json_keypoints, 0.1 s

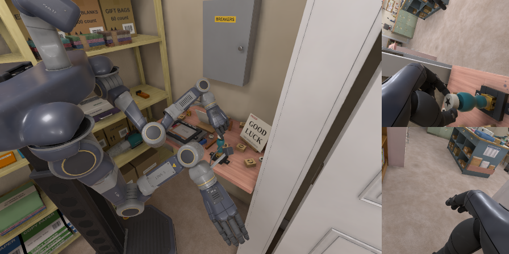R 462 -320 133, 33 -9 -94, 14 -98 14, 96, tips 15 -12 123, 21 106 124, 4 106 125, -13 107 122, -28 104 102. L 550 53 159, 37 1 -93, -3 100 0, 14, tips 16 -25 124, 17 -64 125, 7 -45 63, -10 -43 56, -22 -42 50. Base. Camera 304 -566 672, 14 80 -58, 98 -19 -4
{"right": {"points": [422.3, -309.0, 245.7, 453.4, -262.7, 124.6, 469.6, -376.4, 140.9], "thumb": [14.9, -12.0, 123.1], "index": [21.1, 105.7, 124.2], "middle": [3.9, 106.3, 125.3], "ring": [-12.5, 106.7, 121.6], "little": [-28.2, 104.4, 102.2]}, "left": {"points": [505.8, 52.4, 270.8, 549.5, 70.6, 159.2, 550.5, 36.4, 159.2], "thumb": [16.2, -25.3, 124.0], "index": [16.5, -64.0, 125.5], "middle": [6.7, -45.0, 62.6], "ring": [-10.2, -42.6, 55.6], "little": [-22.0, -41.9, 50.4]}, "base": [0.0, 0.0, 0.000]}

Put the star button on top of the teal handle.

{"right": {"points": [422.2, -309.0, 245.7, 453.4, -262.8, 124.6, 469.5, -376.5, 141.0]}, "left": {"points": [506.3, 50.0, 264.6, 551.0, 61.7, 153.4, 551.6, 41.6, 153.3], "thumb": [18.2, -42.1, 119.2], "index": [18.4, -47.6, 120.2], "middle": [6.7, -45.0, 62.5], "ring": [-10.6, -42.1, 56.2], "little": [-21.6, -41.9, 50.4]}, "base": [-0.1, 0.0, 0.000]}
